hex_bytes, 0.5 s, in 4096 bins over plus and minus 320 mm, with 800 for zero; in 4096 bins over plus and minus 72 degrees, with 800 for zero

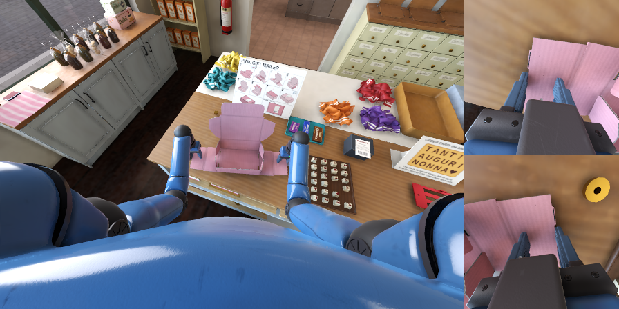R 296 806 400, -6 100 0, 100 6 -7, 46. L -214 805 436, 7 100 0, 99 -7 -7, 46. Base. Camera 827, 0 88 48, 100 0 0

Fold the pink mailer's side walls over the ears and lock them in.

80179F72F8008008008737FE861730800800800875800800800
